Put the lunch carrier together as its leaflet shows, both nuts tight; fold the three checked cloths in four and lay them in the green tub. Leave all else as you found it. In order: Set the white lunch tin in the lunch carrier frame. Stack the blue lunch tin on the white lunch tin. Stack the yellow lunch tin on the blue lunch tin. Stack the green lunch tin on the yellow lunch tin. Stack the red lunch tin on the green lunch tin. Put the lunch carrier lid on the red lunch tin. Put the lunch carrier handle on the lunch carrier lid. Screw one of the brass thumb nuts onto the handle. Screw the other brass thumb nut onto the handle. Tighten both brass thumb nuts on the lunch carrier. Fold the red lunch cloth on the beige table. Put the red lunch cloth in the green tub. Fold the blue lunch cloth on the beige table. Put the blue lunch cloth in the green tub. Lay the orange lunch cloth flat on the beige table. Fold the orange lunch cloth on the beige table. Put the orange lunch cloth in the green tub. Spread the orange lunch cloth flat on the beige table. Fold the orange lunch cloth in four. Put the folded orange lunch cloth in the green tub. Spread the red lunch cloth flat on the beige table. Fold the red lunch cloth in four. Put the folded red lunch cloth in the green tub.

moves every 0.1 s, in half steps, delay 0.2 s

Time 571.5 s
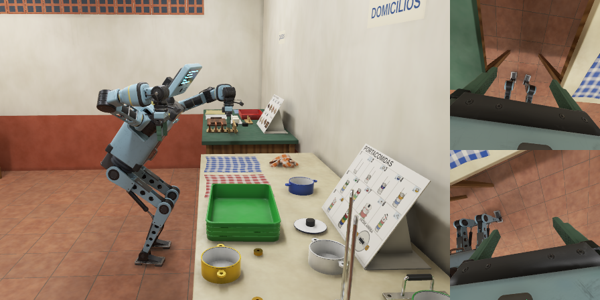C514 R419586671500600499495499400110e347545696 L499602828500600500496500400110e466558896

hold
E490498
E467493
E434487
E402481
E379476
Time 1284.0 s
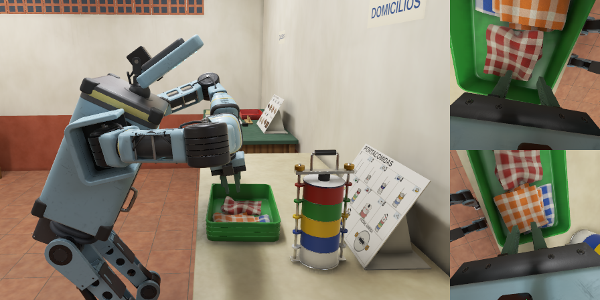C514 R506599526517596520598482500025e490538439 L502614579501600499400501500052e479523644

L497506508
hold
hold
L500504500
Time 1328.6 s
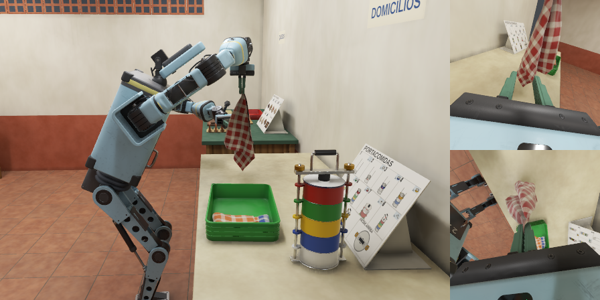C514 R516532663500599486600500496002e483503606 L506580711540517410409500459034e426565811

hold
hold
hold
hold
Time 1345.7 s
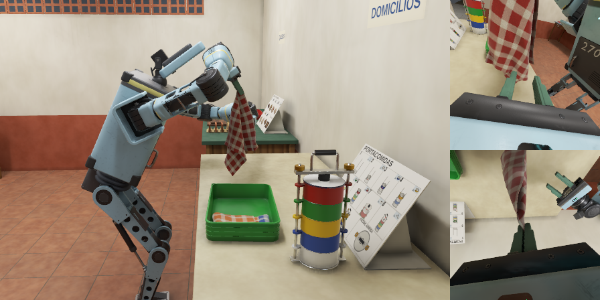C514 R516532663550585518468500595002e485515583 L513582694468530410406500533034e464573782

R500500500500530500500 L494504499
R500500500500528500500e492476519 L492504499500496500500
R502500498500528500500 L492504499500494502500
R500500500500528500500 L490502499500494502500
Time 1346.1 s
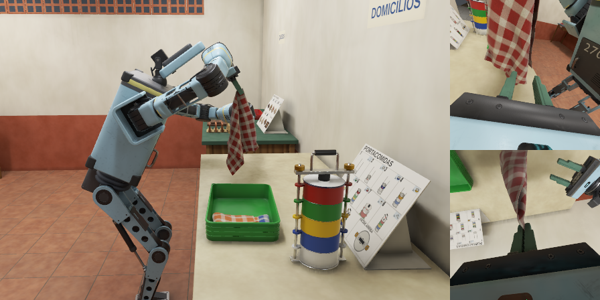C514 R516532663553585506489500599002e485512588 L511583694471529409405501530034e462574784

R498500500500528500500e494482523 L492502499498496500500
R500500500500530500500e488474523 L494504501498496500500e491496513
R500500500500528500500 L494504499500496500500e491494513
R498500500500524500500 L494500499500496500500
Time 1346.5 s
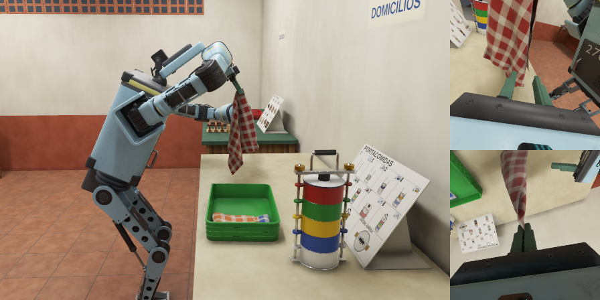C514 R516532663553585493513500599002e483506594 L509583693475528407403500526034e459574787

R500502500500520500500e492482517 L494502499500496500500
R500500500500514500500
R498498500500510500500 L498502500500498500500
hold
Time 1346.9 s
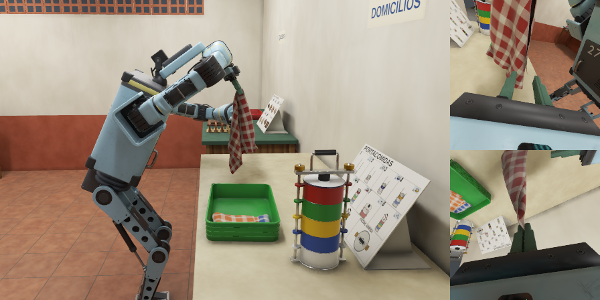C514 R516532663551585484530500595002e482502597 L508584693478528407403500523034e457574789

hold
hold
R500500500
hold
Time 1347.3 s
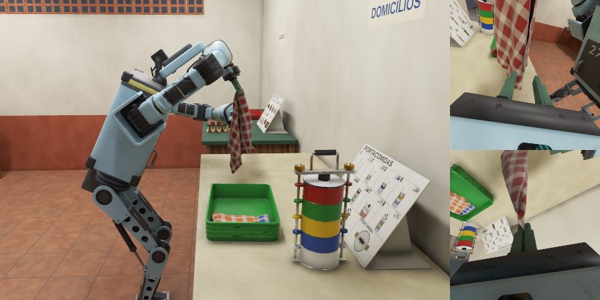C514 R516532663550585483533500594002e482502598 L508584693479528406403500522034e457574789

hold
hold
hold
hold
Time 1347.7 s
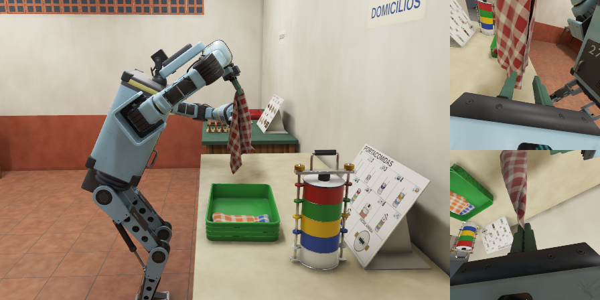C514 R516532663550585483533500595002e482502598 L508584693479528406403500522034e457574789

hold
hold
hold
hold
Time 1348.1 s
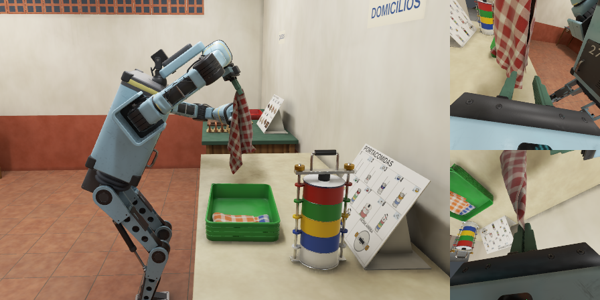C514 R516532663550585483533500595002e482502598 L508584693479528406403500522034e457574789

hold
hold
hold
hold
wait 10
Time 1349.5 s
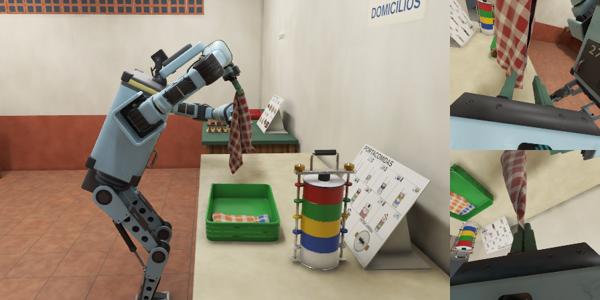C514 R516532663550585483533500595002e482502598 L508584693479528406403500522034e457574789

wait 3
L498502498
L495502493500500500496
L491506487
L490510483
L486512479
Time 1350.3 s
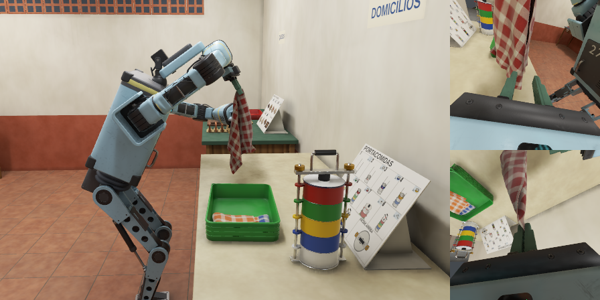C514 R516532663550585483533500595002e482502598 L507584693478528406403500522030e457574789

L482512474
L485512472
L486512475
L490510477
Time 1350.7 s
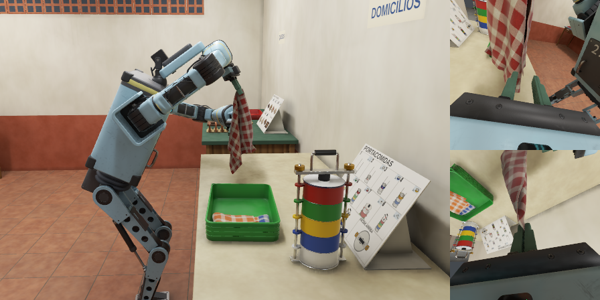C514 R516532663550585483533500595002e482502598 L504587687478528406403500522030e457577788

L494508477
L494508475
L494506475
L496506480
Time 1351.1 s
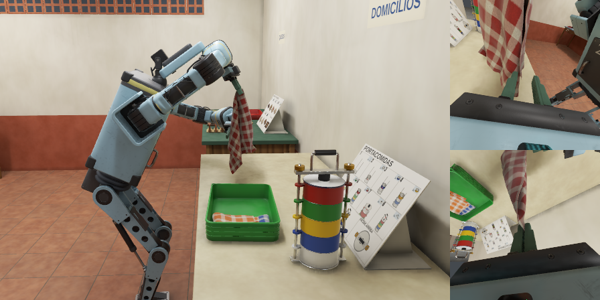C514 R516532663550585483533500595002e482502598 L502589683479528406403500522030e458578786

L497506486
L497504490
L499502494
hold
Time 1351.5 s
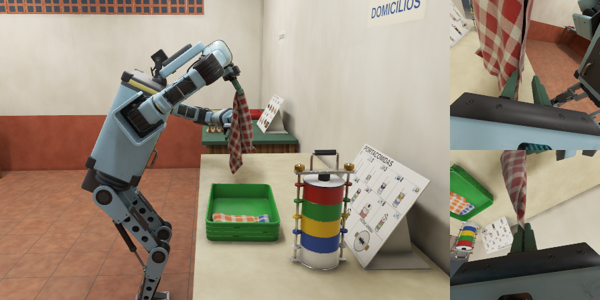C514 R516532663550585483533500595002e482502598 L501590678478528406403500522030e459579784

L500500500
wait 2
L498500500500500500485
L494502499
L494504497
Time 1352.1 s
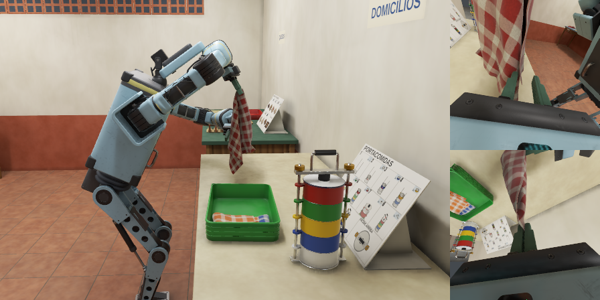C514 R516532663550585483533500595002e482502598 L501590677479528406403500522030e459579784

L496504496
L497504490e504498498
L495506487e506498497
L495504487e504500496
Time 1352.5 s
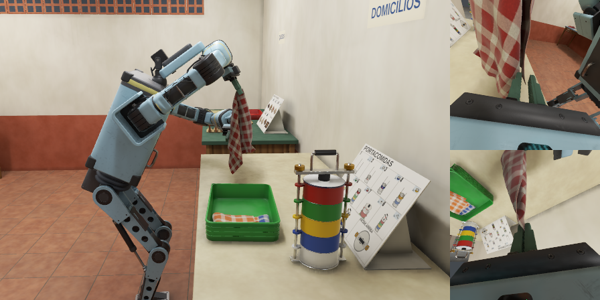C514 R516532663550585483533500595002e482503598 L500591676479528406403500522015e459580784

L497502492
L498502496
hold
hold
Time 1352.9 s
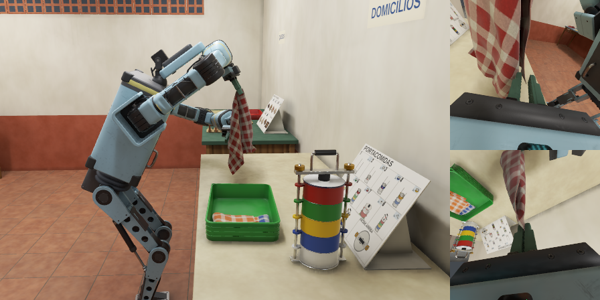C514 R516532663550585483533500595002e482503598 L499592674479528406403500522015e460580783

hold
hold
hold
hold
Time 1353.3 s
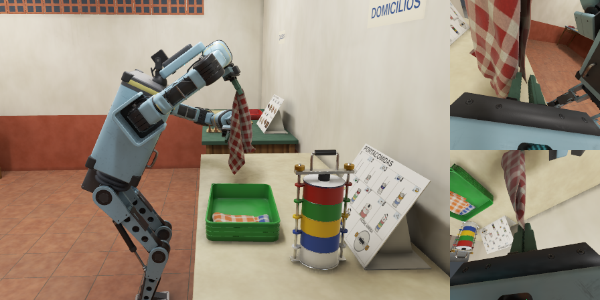C514 R516532663550585483533500595002e482503598 L499592674478528406403500522015e460580783

hold
hold
hold
hold
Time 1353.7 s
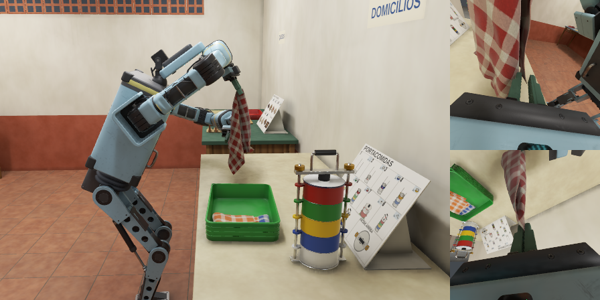C514 R516532663550585483533500595002e482503598 L499592674479528406403500522015e460580783

hold
hold
hold
hold
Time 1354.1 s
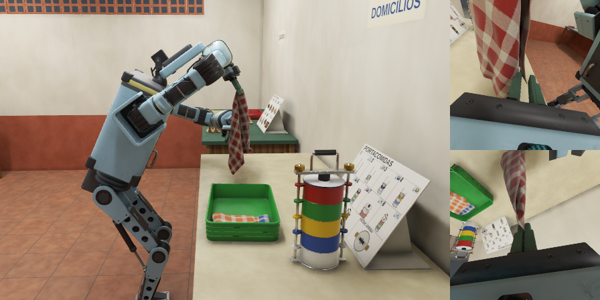C514 R516532663550585483533500595002e482503598 L499592674479528406403500522015e460580783

hold
L505500494
L505500488
L503500486
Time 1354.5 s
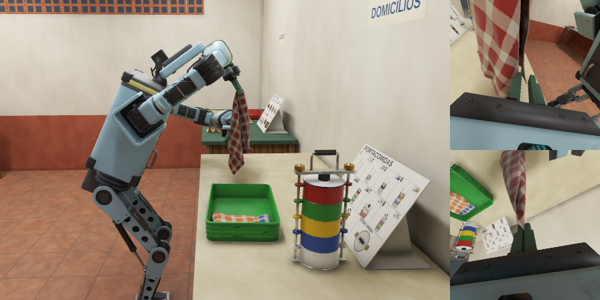C514 R516532663550585483533500595002e482503598 L500592674479528406403500522015e460580783

L499500488
L499500492
hold
hold
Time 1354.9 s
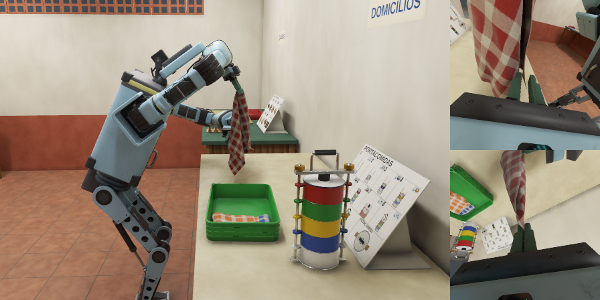C514 R516532663550585483533500595002e482503598 L500592671478528406403500523015e461580781

L502500500500500500492
L500500500500500500492
hold
L500500500500500500495
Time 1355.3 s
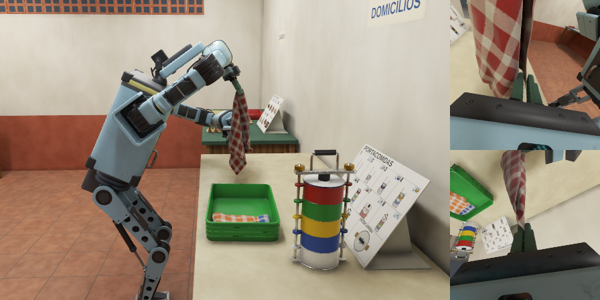C514 R516532663550585483533500595002e482503598 L500592671478528406403500523004e462580781

hold
hold
hold
hold
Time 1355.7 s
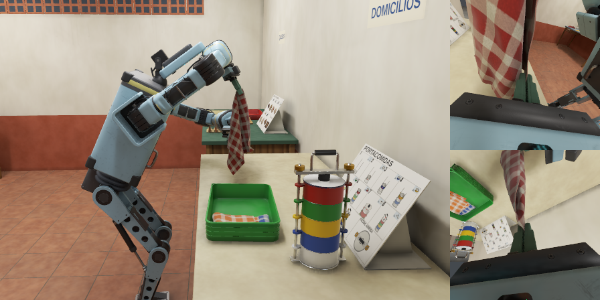C514 R516532663550585483533500595002e482503598 L500592671478528406403500523002e462580781

hold
hold
hold
hold
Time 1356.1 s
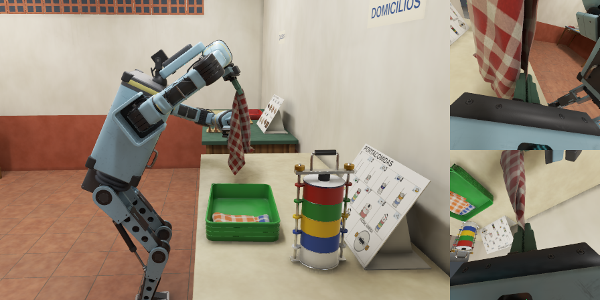C514 R516532663550585483533500595002e482503598 L500592671478528406403500523002e462580781

hold
hold
hold
hold
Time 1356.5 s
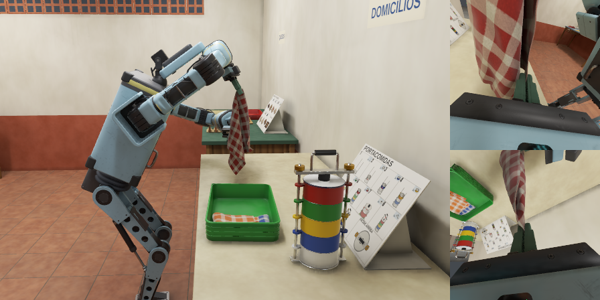C514 R516532663550585483533500595002e482503598 L500592671478528406403500523002e462580781

hold
hold
hold
hold
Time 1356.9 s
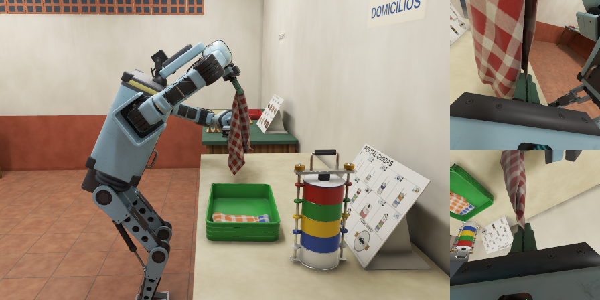C514 R516532663550585483533500595002e482503598 L500592671478528406403500523002e462580781

hold
hold
hold
hold
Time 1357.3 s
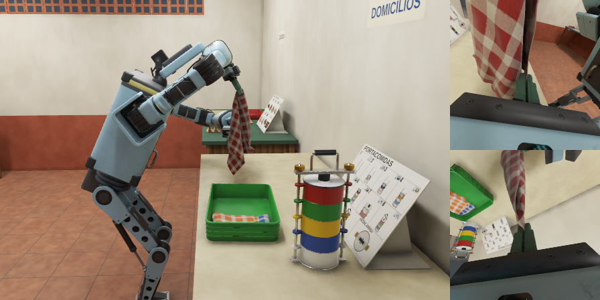C514 R516532663550585483533500595002e482503598 L500592671478528406403500523002e462580781

hold
hold
hold
hold
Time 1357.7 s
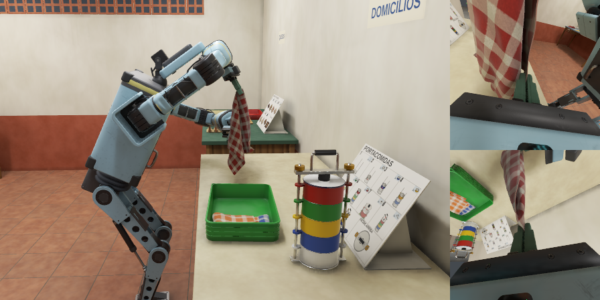C514 R516532663550585483533500595002e482503598 L500592671478528406403500523002e462580781

hold
hold
hold
hold
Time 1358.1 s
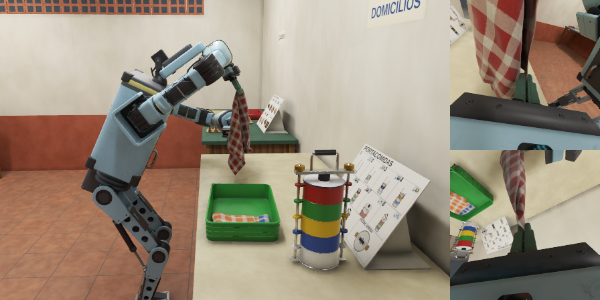C514 R516532663550585483533500595002e482503598 L500592671478528406403500523002e462580781

hold
hold
hold
hold
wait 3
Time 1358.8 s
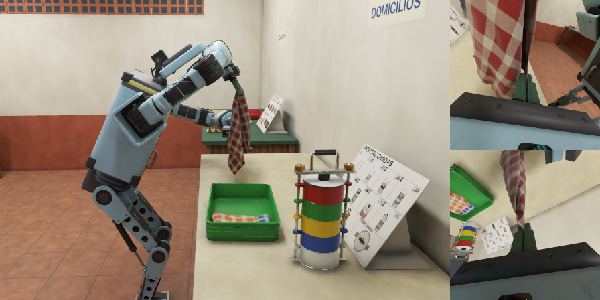C514 R516532663550585483533500595002e482503598 L500592671478528406403500523002e462580781

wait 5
R506500499502504500500 L501496506504498498500
R510500497502508500500 L505490513508496499500
R513502495504508500500 L506490517510496497500
R515502493504510500500 L506490519512496497500
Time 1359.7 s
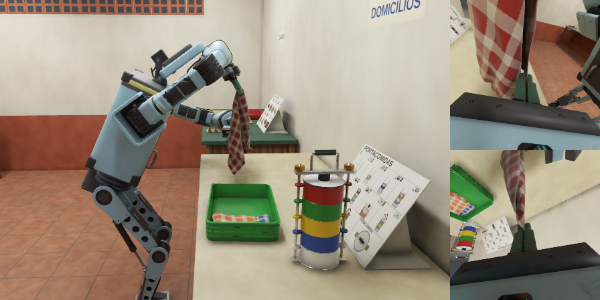C514 R516532662550585483534499594002e482503598 L500592672479529407402500522002e462580781

R519502492504512500500 L508490521514496497500
R521504494506514501500 L512490525517496496500
R521506494506514499500 L513492527517496496500
R523506492506514499500 L515488530518494496500e501456514
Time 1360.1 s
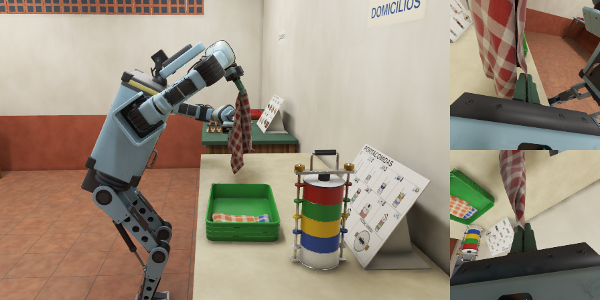C514 R520532661548586482540497591002e482504598 L502589676483538409402500519002e461574785

R525506490508516501500 L519488532520494496500e501450514
R525508490508518501500 L525486533521494494500
R527510491508518501500 L529486535523492494500
R529510491508518501500 L531484537525492494500
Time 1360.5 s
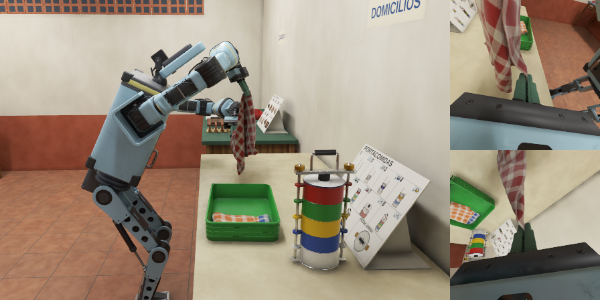C514 R525534659546587481552492585002e484506598 L506587683488552416401501515002e462562788

R529510489508520499500e502504500 L534482540525492494500
R529512489508520499500 L538482538525492494500
R529512489510520501500 L542480538527492495500
R531516489510520501500 L549478537527492493500
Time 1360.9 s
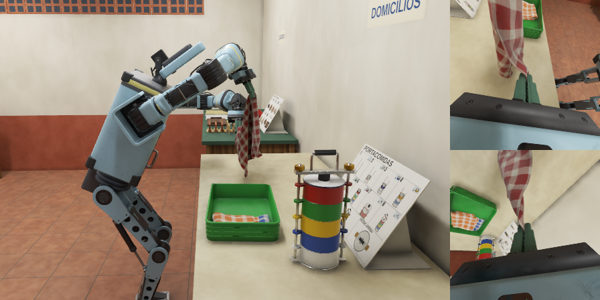C514 R532536657543588480563487576002e485507598 L513583692495567426400503509002e463554788

R533516489508522499500 L553478535527492493500
R533518489508522499500 L555476536527490493500e516452475
R531518489510520501500 L557474534527490493500e517452472
R531518489510520501500 L559474532527492493500e522456462
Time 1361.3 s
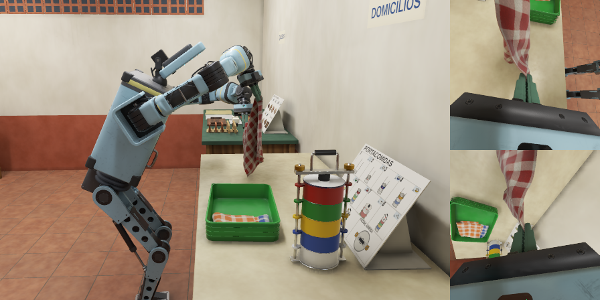C514 R538539655540589479573483566002e486510599 L522579699502579439400506505002e466547785

R531518489510522501500 L564476528527492493500e525458454
R531518491510522499500 L564474524527490493500
R531522491508520499500 L554476521527490495500
R529518491508520501500 L544472518527492493500
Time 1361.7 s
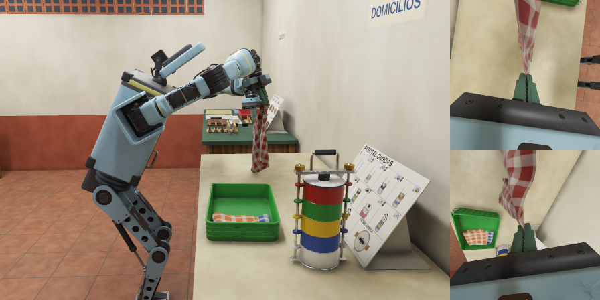C514 R544543652536591480583479552002e488513600 L535574706509589456401511501002e470537777

R529520491510520501500 L537474516525492492500
R527520491508518499500 L531474513523492494500
R527520491508518499500 L529476511523492494500
R527518493508518501500 L527474509523492494500
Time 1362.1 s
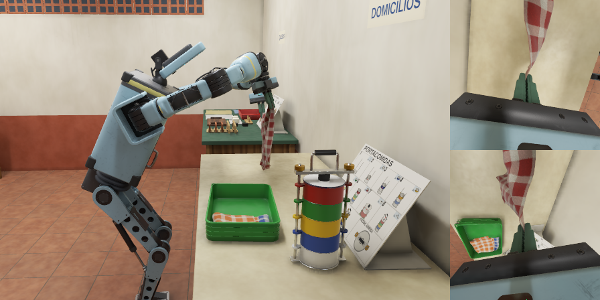C514 R551547650532593481590476537002e490516601 L546568710516595475401516497002e474530766

R525516494508516501500 L525476509521494494500
R521516494506516501500 L523478506519494494500
R521516492506514499500 L524480504518494496500
R519516494506512499500 L522482504517494496500
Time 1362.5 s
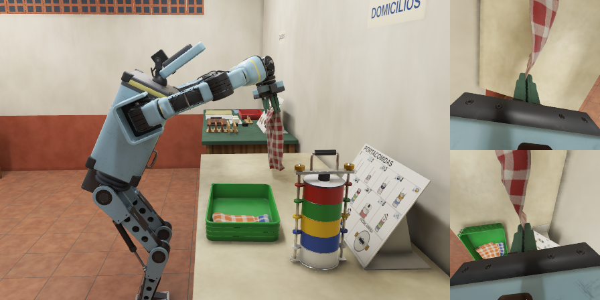C514 R557551649530594483594475524002e491520603 L552563712520598492402520495002e476525757

R517514494506512501500 L520484504515496495500
R516512498504512500500 L516484506515496495500
R514510499504510500500 L514486505512496497500
R510510497504508500500 L512488505510496497500
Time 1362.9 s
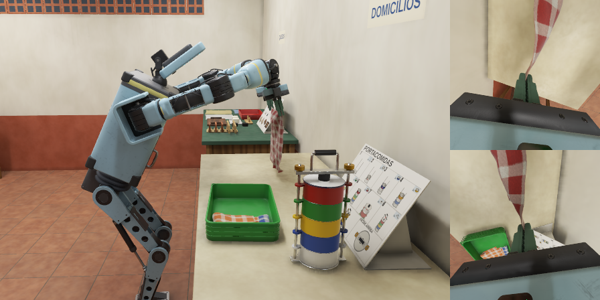C514 R561555647528595484596474512002e492523605 L557558714524597506403524494002e478521746

R506506497 L508494503
hold
hold
hold
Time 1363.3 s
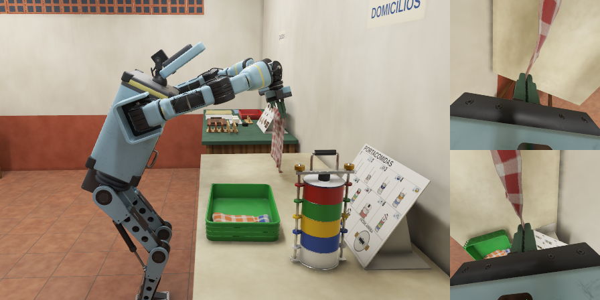C514 R563557647527595485596474507002e493524606 L559556714525596512404526493002e478521742

hold
hold
hold
hold
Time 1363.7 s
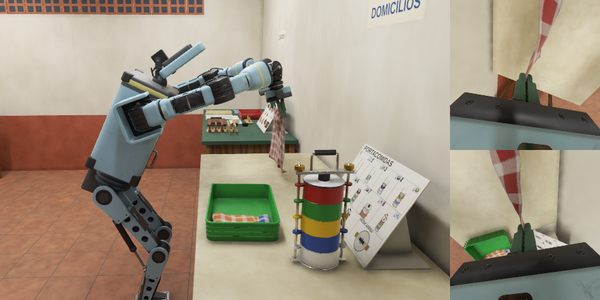C514 R563557647527595485596474507002e493524606 L559556715525596512404526493002e478521742

hold
hold
hold
hold
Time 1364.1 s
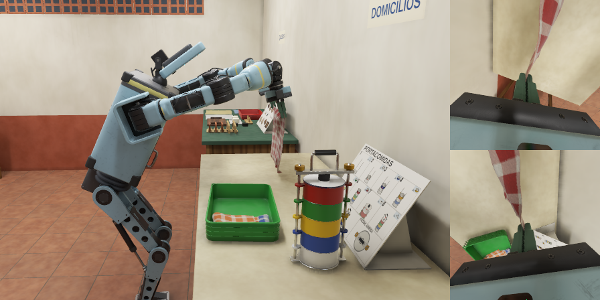C514 R563557647527595485596474507002e493524606 L559556715525596512404526493002e478521742

hold
hold
hold
hold
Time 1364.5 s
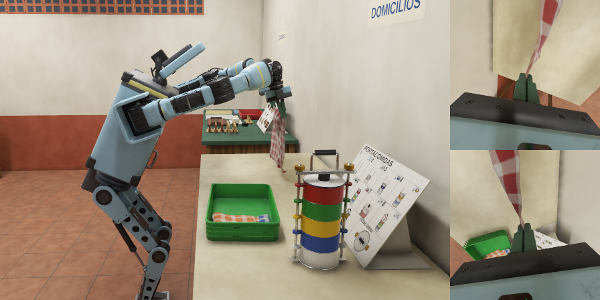C514 R563557647527595485596474507002e493524606 L559556715525596512404526493002e478521742

hold
hold
hold
hold
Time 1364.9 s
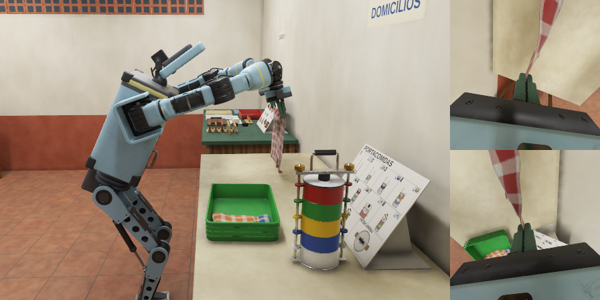C514 R563557647527595485596474507002e493524606 L559556715525596512404526493002e478521742

hold
hold
hold
hold
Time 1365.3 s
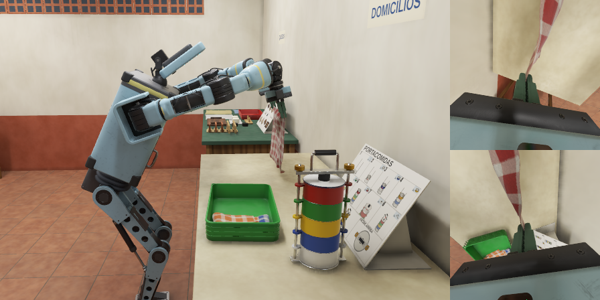C514 R563557647527595485596474507002e493524606 L559556715525596512404526493002e478521742

hold
hold
hold
hold
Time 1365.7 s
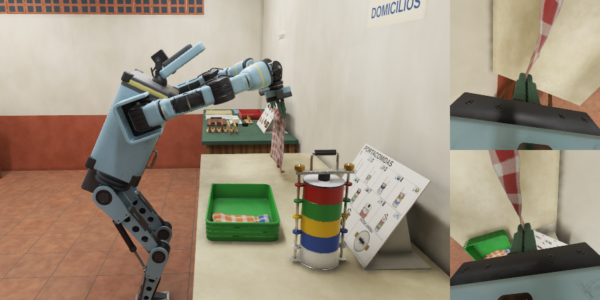C514 R563557647527595485596474507002e493524606 L559556715525596512404526493002e478521742

hold
hold
hold
hold
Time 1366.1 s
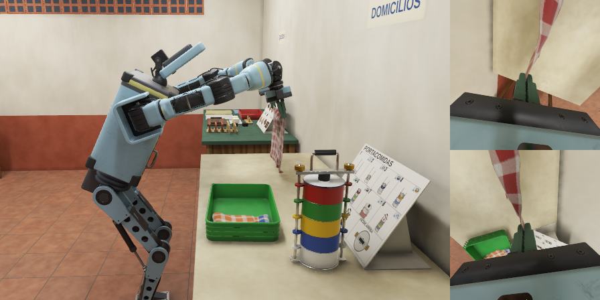C514 R563557647527595485596474507002e493524606 L559556715525596512404526493002e478521742

hold
hold
hold
hold
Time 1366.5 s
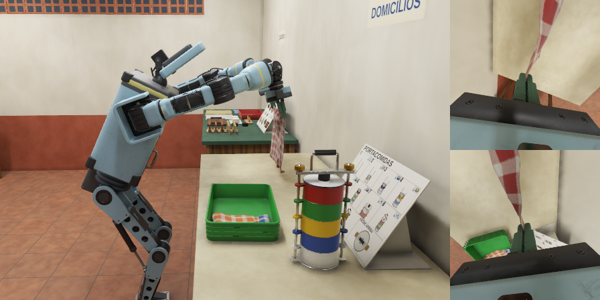C514 R563557647527595485596474507002e493524606 L559556715525596512404526493002e478521742

R500504500e498492500 L500504500
R498510500e500498496 L498510500
R496518498e503506488 L496520500
R496528498 L496530502
R494534497 L494534501
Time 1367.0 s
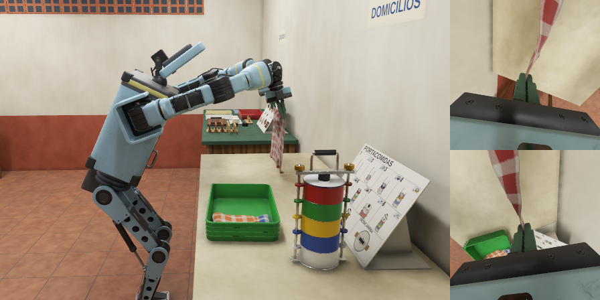C514 R563558647527595485596474507002e493524605 L558558714525596512404526493002e478521743

R490540499 L492538499e498506522
R484540498 L486538499
R480538498 L482536498
R478532498 L478534500
